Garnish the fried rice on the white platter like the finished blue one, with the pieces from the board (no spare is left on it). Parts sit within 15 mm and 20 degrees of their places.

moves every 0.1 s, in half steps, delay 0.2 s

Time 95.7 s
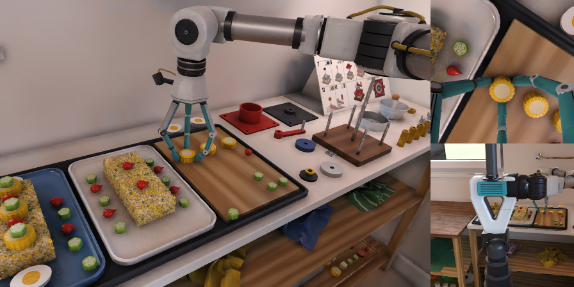C531 R491607416500600500582500557039t500474700i522513700m478513700e578528395

Rt500504499i494497498m506496498
hold
R500484498t500504499
R500462498
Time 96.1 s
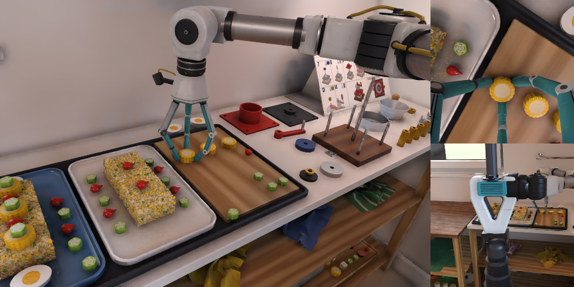C531 R491607416500600500582500557036t500475699i521512700m479512700e578528395

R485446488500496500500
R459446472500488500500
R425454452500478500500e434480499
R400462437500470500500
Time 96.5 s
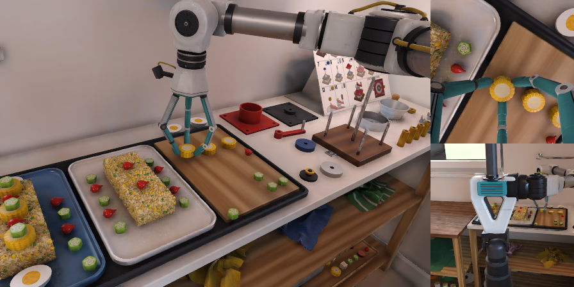C531 R491602416500600500581500558036t500475699i521513700m479512699e578527395

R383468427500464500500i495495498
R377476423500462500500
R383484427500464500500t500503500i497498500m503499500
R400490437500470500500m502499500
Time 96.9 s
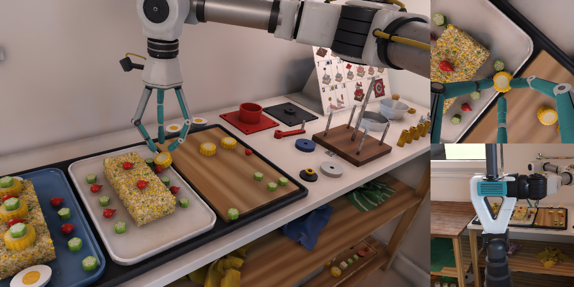C531 R475596406500600500571500570026t500479698i516509698m484509698e566524394

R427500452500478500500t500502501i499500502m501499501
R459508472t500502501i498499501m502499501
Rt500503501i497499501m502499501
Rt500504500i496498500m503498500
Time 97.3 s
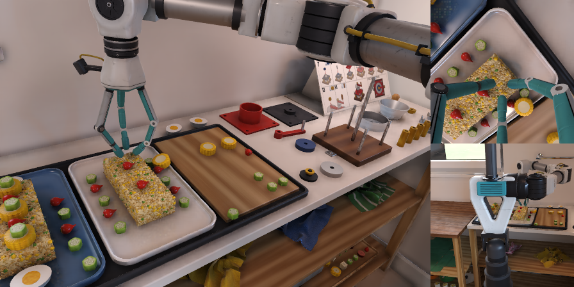C531 R459595397500600499559500581022t500481699i514508699m486508699e548523390

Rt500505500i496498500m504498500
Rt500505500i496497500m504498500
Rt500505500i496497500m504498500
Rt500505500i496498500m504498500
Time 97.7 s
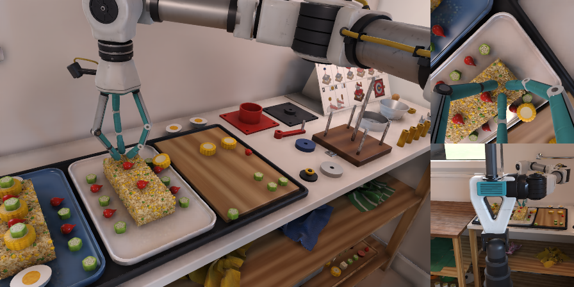C531 R459596396500600499558500582012t500486699i510506699m489506699e547524390

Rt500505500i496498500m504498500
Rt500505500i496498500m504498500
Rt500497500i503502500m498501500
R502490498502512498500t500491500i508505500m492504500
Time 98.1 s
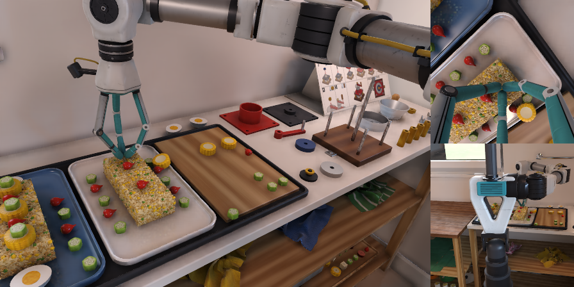C531 R459596397500600499558500581001t500493700i506503700m494504699e547524390

R506484501503526494500t500485500i513507500m487507500
R514480505505542492500t500483500i515509500m485509500
R519482510507552491500t500483500i516509500m485509500
R525484515509556491500t500488500m489507500
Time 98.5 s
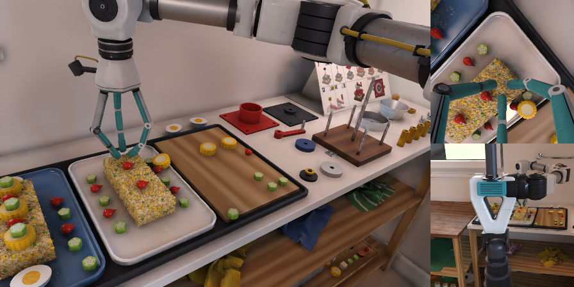C531 R459595397501600500564499577023t500481700i515509700m485509700e547523390

R527488515509558491500
R529490515511560491500
R529494515511560491500
R529496515513560493500
